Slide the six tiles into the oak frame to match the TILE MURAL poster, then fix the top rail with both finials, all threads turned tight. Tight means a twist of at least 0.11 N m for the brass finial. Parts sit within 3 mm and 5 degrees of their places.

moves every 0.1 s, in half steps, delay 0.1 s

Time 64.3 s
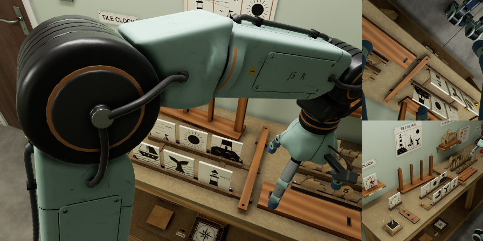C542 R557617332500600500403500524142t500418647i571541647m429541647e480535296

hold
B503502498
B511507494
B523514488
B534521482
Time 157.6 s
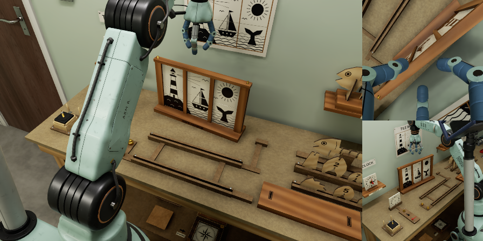C542 R511606459497600494516506598045t500469647i526515647m473515647e476554385

R448504469502462503500t500503499i497498499m503498499
R440524465502462503500t500501500i499500500m501499500
R432542461503464500500t500502499i497499499m503499499
R427556458503464500500t500505499i493496498m506497498
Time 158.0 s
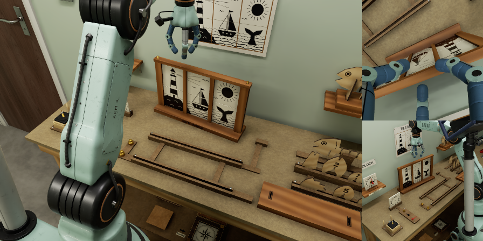C542 R498611452498600495487504599041t500471646i525514647m475514646e468544374

R425564454501464502500t500501500i498499500m502499500
R426568456501466502500t500505499i493496498m506496498
R424570457503466500500t500500501i500500501m500500501
R423570456503464500500t500504499i495497499m504498499
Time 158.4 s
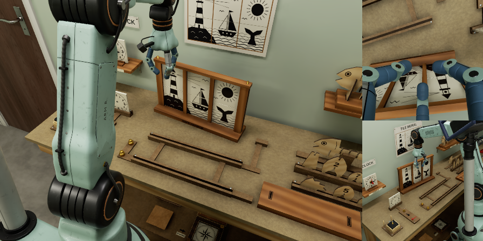C542 R482626443499600497461503592030t500476646i519511645m480511645e461539364

R423568456501464502500t500499501i501500501m499500501
R426570456501466502500i503501501m498501501
R431572460501466502500t500499501i503502501m498501501
R436574463501464502500
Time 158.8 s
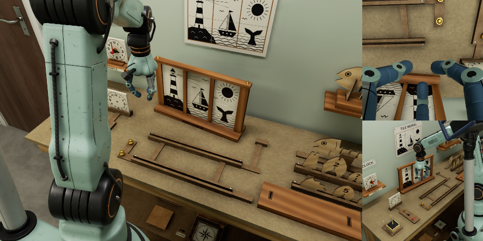C542 R465641433500600498438501579033t500475647i521512646m479512646e458537359

R446578469503466500500t500501500
R455584474503466500500
R467584480501468502500
R476584485501470502500
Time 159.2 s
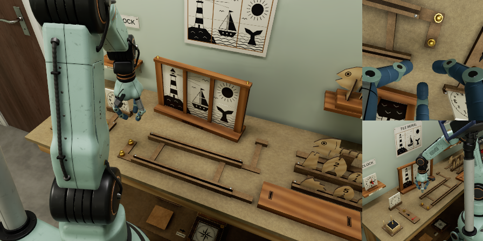C542 R455659428500600499420500560033t500476647i521512646m479512646e457538364

R486574491503474500500
R492558496502480499500
R496540498500486500500
R499524498500492500500
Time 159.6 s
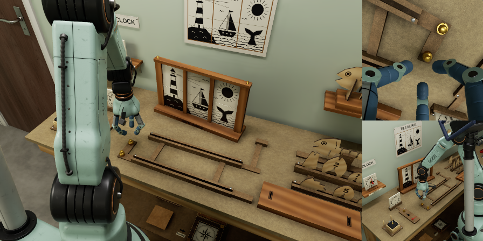C542 R453673427500600500411500546033t500476647i521512646m479512646e457542372

R500512500
R500504500500498500500
hold
hold
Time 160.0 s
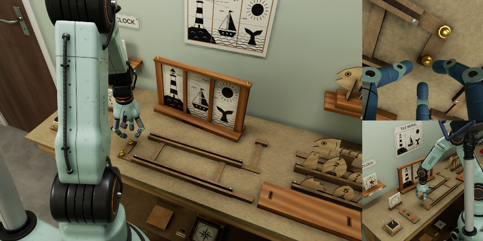C542 R453674427500600500411500545033t500476647i521512646m479512646e457543373

R497508500
R493520500
R491528502
R491532502
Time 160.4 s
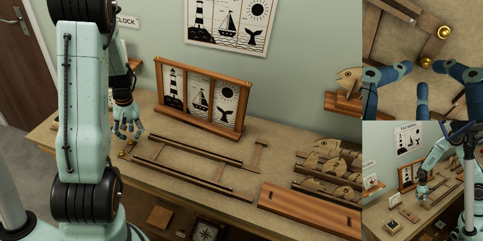C542 R452678427500600500411500545033t500476647i521512646m479512646e456544376

R494532502
R497532500
R500526500
R500520500t500505500i496498500m503498500
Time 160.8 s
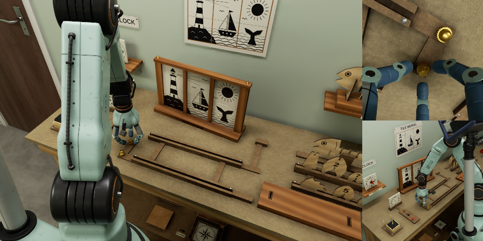C542 R451685427500600500411500545033t500476647i521512646m479512646e456548382

R500512500
R500506500t500505500i496498500m504498500
Rt500505500i496497500m504498500
Rt500505500i496497500m504498500
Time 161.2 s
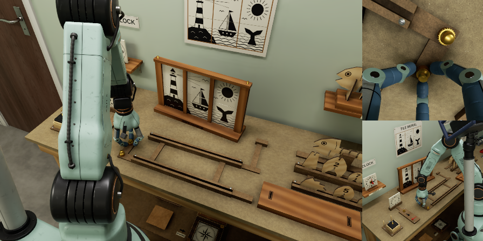C542 R451686427500600500411500545022t500482647i517510646m483510646e456548383

R500500500t500505500i496497500m504498500
Rt500505500i496498500m504498500
Rt500502499i498499499m502499499
Rt500504497i494496496m506497497
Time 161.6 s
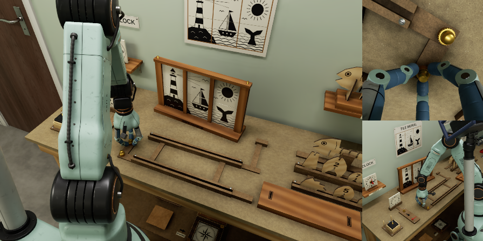C542 R451686427500600500411500545017t500485647i515508647m485509647e456548383

Rt500508496i490494494m510494495
Rt500508496i489494494m511494494
hold
hold
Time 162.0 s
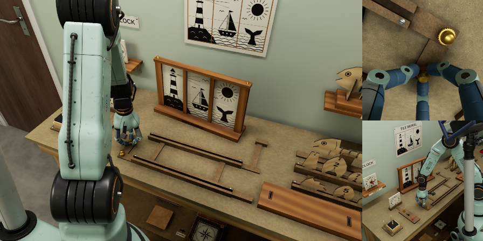C542 R451686427500600500411500545015t500486646i514507646m486508646e456548383

R500486500m510494495
R500470500500498500500
R500446500500490500500
R501426502500480500500
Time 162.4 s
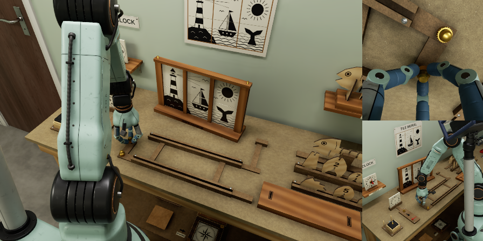C542 R451680427500600500409500542015t500486646i514507646m486508646e456545378

R502416506500470500500
R504416509500464500500
R507418515500460500500
R509420518500462500500
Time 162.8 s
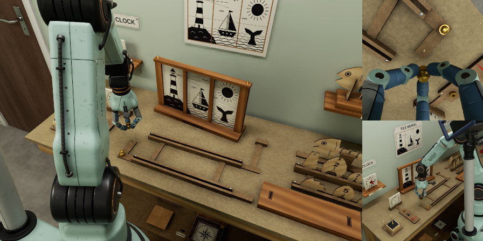C542 R452661429500600501402500517015t500486646i514507646m486508646e456539366

R511422524500462500500
R513426530500462500500
R515430536500462500500
R519432541500462500500
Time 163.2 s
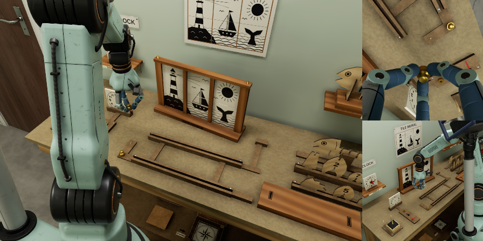C542 R455645435500600501401500489015t500486646i514507646m486508646e457537360

R522434546500462500500i489496495
R523436550500460500500
R525442556500462500500
R527442562500462500500
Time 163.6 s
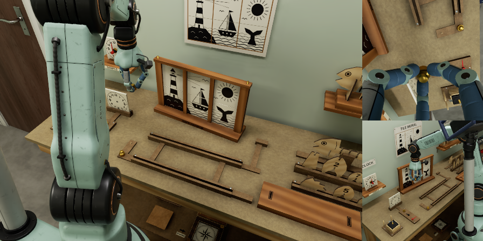C542 R460631446500600500408500460015t500486646i514508646m486508646e457538364

R529446564500462500500
R530448565502462499500
R531454567502460499500
R530464565500462500500
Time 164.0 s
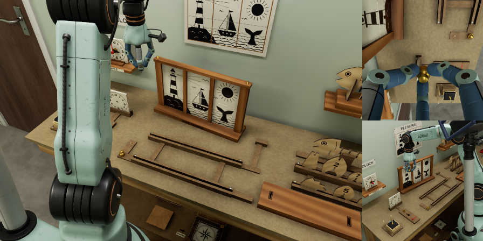C542 R467619460500600500424500435015t500486646i514508646m486508646e459543374

R531476570500462500500
R531488570502462499500
R531500567502462499500
R530510565502464499500
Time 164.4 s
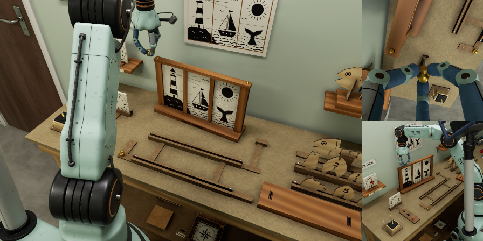C542 R473616475500600500445500416015t500486646i514508646m486508646e462553389

R525516556502472499500
R519516541502480499500
R511510524500486500500
R505504514500492500500
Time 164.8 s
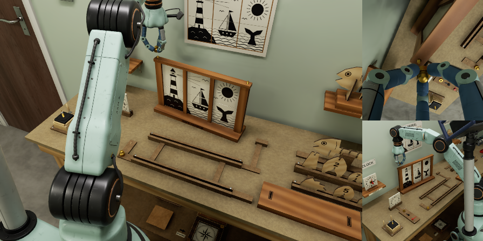C542 R478619484500600500460500408015t500486646i514508646m486508646e464563398

R502502506
hold
hold
hold
R500504500
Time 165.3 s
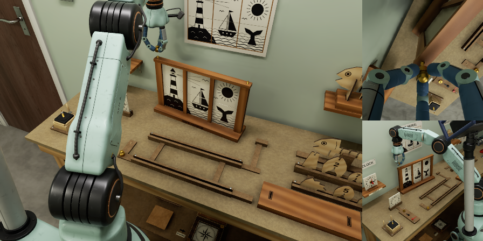C542 R478619485500600500462500408015t500486646i514508646m486508646e464564399

R500508500
R498512501
R497512500
R497510500
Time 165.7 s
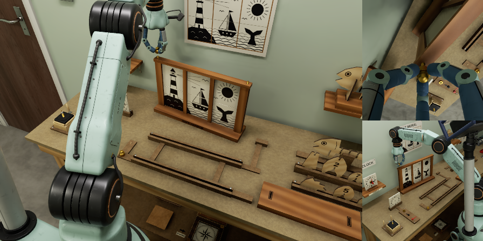C542 R478622485500600500461500408015t500486646i514508646m486508646e464564399

R498510501
R498510501
R500510500
R500510500
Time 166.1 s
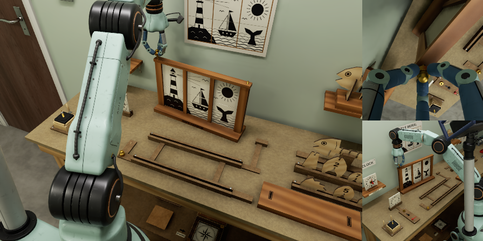C542 R478624485500600500461500408015t500486646i514508646m486508646e464564399

R500510500
R500510500m511494494
R500510500
R500508500
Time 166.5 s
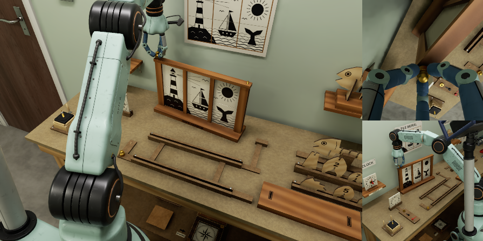C542 R478626485500600500461500408015t500486646i514508646m486508646e464564399

R500500500
hold
hold
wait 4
R499502498500508500500
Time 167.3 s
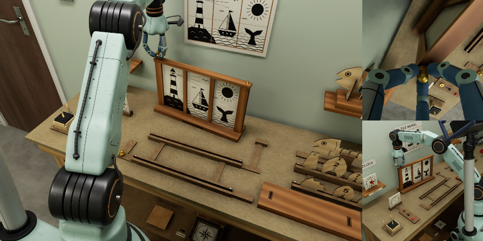C542 R478626485500600500461500408015t500486646i514508646m486508646e464564399

R499502498500520500500
R498502501500538500500
R498502501500558500500
R500502500500580500500
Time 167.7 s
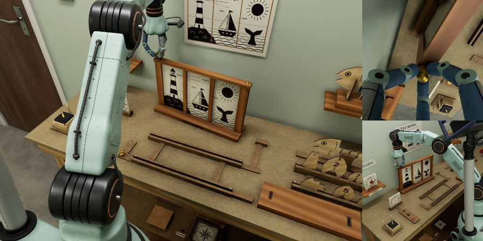C542 R478626485500600500437500422015t500486646i514508646m487509645e464563399

R500502500500596500500
R498502501500604500500
R498502501500604500500
R498502501501606502500
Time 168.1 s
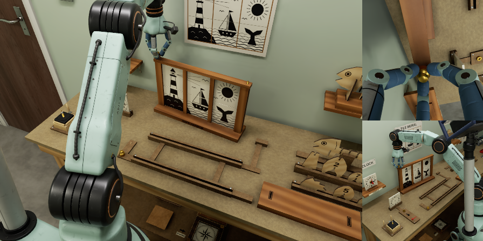C542 R478626485500600500401500485015t500486646i514507646m487509645e464563399

R498502501501606502500
R498502501498604501500m508494496
R498502501498604501500
R500502503500604500500
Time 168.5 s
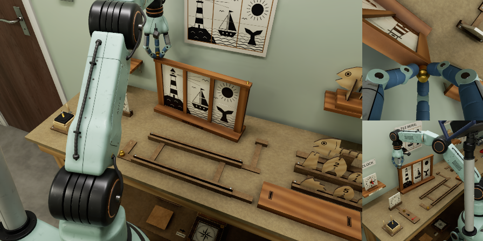C542 R478626485500600500420500559015t500485646i514507646m487508645e464563399

R500502503500604500500
R500502503500606500500
R500502503500606500500
R500500503500604500500
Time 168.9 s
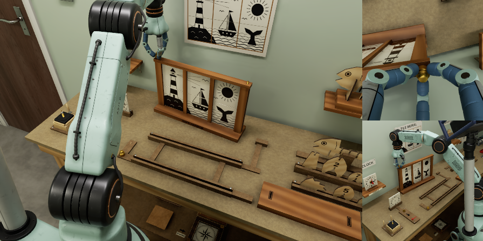C542 R478626485500600500485500599015t500485646i514507646m487508645e464563399

R500500503500604500500
R500502503500604500500
R501502502500606500500
R501500502500606500500
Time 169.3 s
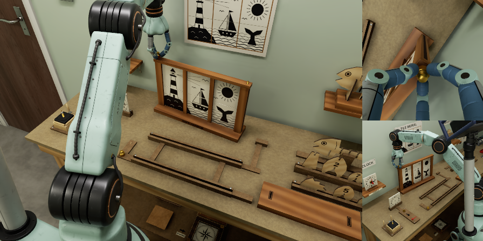C542 R477626485500600500560500580015t500485646i514507646m487508646e464563399

R501500502500604500500
R501502502500594500500
R501502502500582500500i491497496m507494496
R501502502500562500500t500503498i496498498m503497498
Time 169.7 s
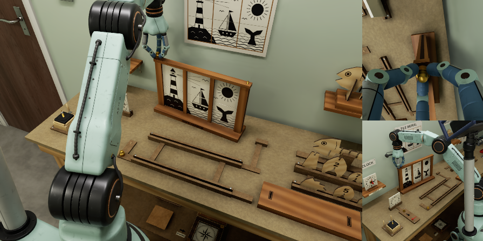C542 R477626485500600500597500522015t500485646i513507646m486508646e464564399

R501502502500540500500t500499500i501500500m500501500
R501500502500522500500t500497500i502501500m498502500
Rt500496500i504503500m496502500
Rt500494500i505503500m495503500
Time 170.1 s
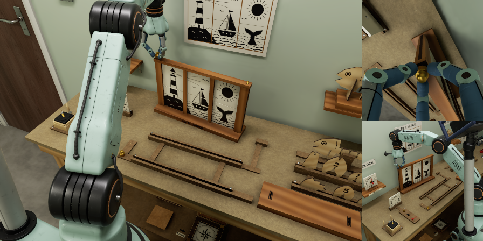C542 R478626485500600500600500503020t500482646i515508646m484509646e464564399

hold
Rm498501501
R499502498500492500500
R499502498500480500500i500501500
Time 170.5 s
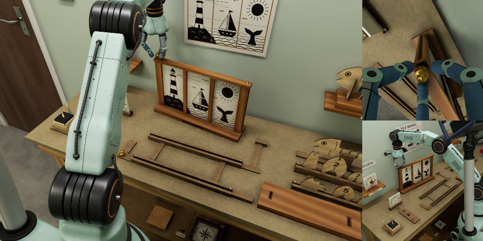C542 R477626485500600500600500505029t500477647i519511646m480511647e464564399

R499502498502462499500
R499500498502442499500
R500500500500420500500
R500500500500406500500
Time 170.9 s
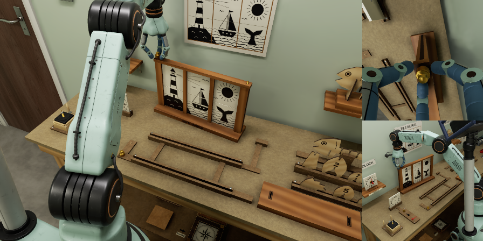C542 R477626485500600500589500546029t500477647i519511646m480511647e464563398

R500500500500398500500
R500500500500394500500
R500500500500394500500
R500500500500396500500
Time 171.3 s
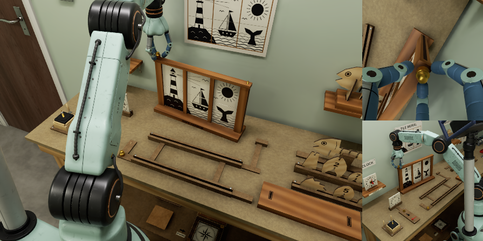C542 R477626485500600500531500595029t500477647i519511646m480511647e464563398

R500500500500396500500
R500500500500396500500
R500500500500396500500
R500500500500396500500
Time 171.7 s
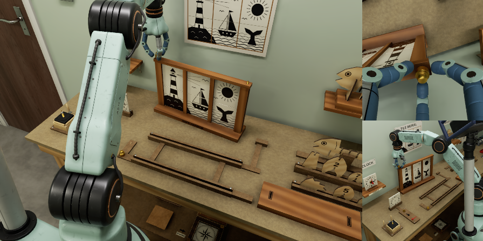C542 R477626485500600500455500589029t500477647i519511646m480511647e464563398

R500500500500396500500
R500500500500394500500
R500500500502394499500
R500500500502396499500
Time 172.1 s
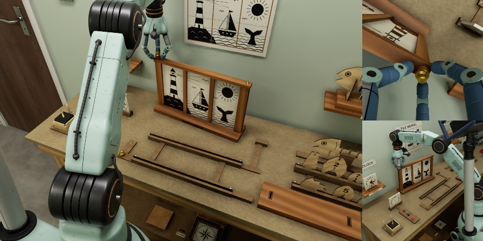C542 R477626485500600500405500531029t500477647i519511646m480511647e464563398

R500500500500396500500
R500500500500396500500t500502500i499499501m502499500
R500500500500396500500t500505500i497498501m505497500
R500500500500396500500i496498500
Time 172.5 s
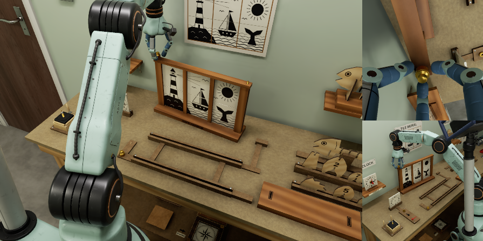C542 R477626485500600500411500455026t500479647i518511647m482510647e464563399

R500500500500404500500t500505500i495497500m505497500
R500500500502418499500t500505500i495497500m505497500
R500500500502440499500t500505500i495497500m505497500
R500500500500460500500t500501500i498499499m502499499
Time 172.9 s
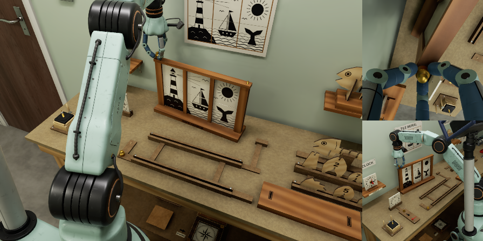C542 R477626485500600500453501412017t500484647i514509648m486507648e464563398

R500500500500486500500t500504497i494496496m507497496
R500500500500512500500t500508496i490494494m511495494
R500500500500538500500t500509495i489492493m512494493
R500500500500560500500
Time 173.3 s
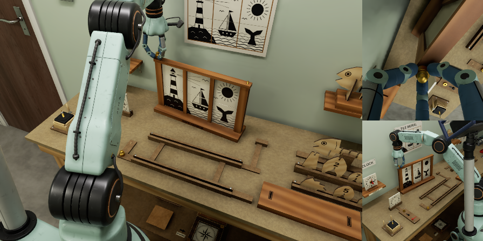C542 R477627485500600500448500415015t500484646i514508647m487507647e464563398

R500498500500580500500t500508496i489494494
R502498499500596500500
R502498499500602500500
R500498500500604500500
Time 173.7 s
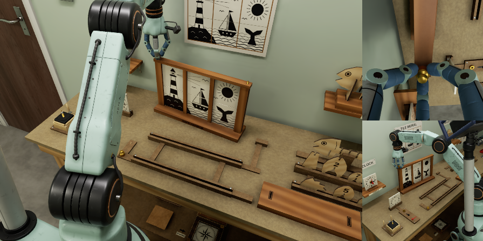C542 R477627485500600500406500466015t500484646i513508646m487507646e464563398

R500498500498604501500
R502498499498604501500
R502498499500604500500
R499498498500604500500
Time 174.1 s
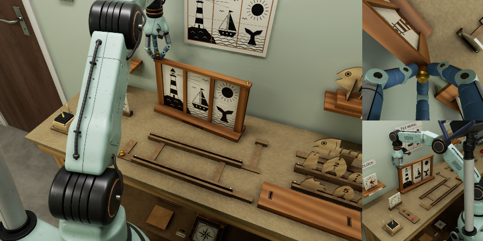C542 R477627485500600500409500542015t500485646i514508646m487507646e464563399

R499498498500606500500
R500498500500604500500
R499498498500604500500
R499498498500604500500
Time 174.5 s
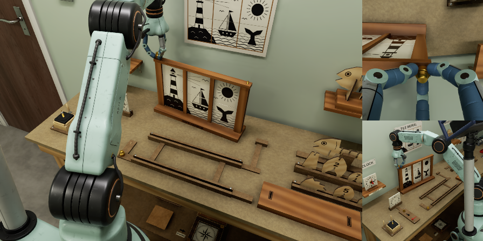C542 R477627485500600500467500594015t500484646i513508646m487507646e464563398

R500498500500604500500
R500498500500604500500
R499498498500604500500
R499498498501604502500
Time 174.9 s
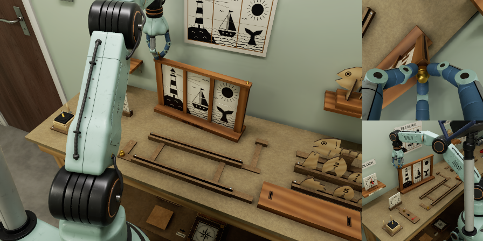C542 R478627485501600500543500590015t500485646i513508646m487507646e464563399

R500498500501604502500
R500498500498604501500
R500498500498594501500
R500498500500582500500t500507497i490495495m509494495
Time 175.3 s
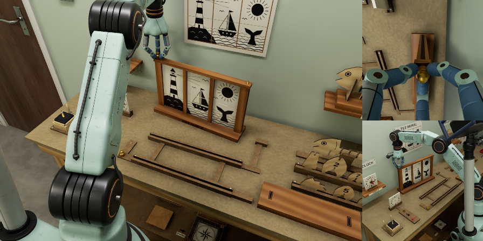C542 R478627485500600500593500536015t500484646i513508646m487507646e464563399

R499498498500562500500t500503499i495498498m504497498
R498498501500540500500t500499500i501500500m500501500
R500498500500520500500t500497500i502501500m498501500
Rt500496500i504502500m496502500
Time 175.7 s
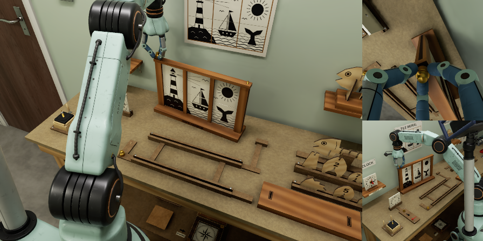C542 R477626485500600500600500504018t500483646i515508647m486509647e464563399

R500500500500502500500t500494500i505503500m495503500
Rt500496500
hold
hold
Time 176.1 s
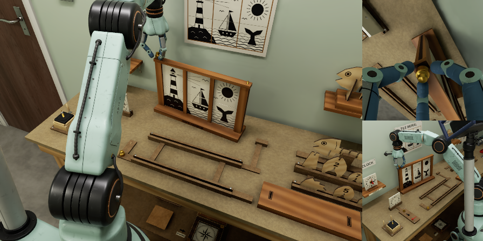C542 R477626485500600500600500503029t500478646i519511647m481511647e464563399

R500500500500492500500
R500498500500480500500
R500498500500460500500
R500500500500440500500
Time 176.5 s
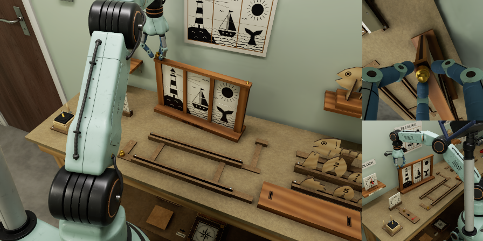C542 R477626485500600500598500519029t500478646i520511647m481512647e464563399

R500500500502420499500
R500500500502406499500
R500500500500398500500
R500500500500396500500
